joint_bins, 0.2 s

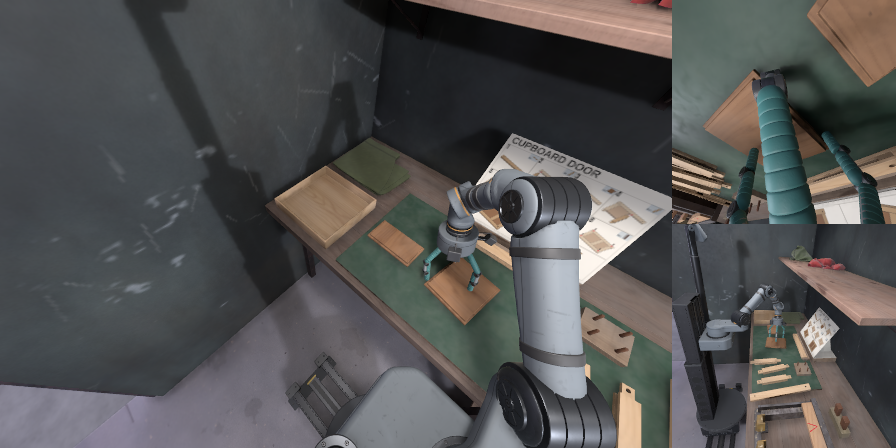R joints -4 -40 50 93 -28 58 -134, 500 213 847, -5 -27 -96, 15 95 -27, 128. Torso joints 764. Base. Camera -8 221 1590, 43 43 -80, 71 -71 0

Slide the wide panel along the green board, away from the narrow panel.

137 119 121 146 127 112 127 255 128 128 128 128
